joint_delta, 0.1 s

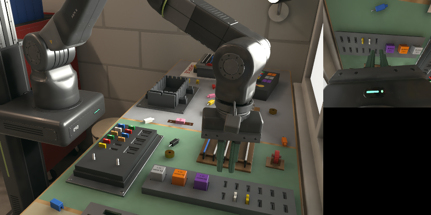R joints 16 56 58 0 66 63, 655 -238 85, -1 0 -100, -98 -19 1, 13. Torso joints 419. Base. Camera 697 -773 466, -29 85 -43, 95 33 0

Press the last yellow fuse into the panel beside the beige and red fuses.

R502561395504541581500 B500500500
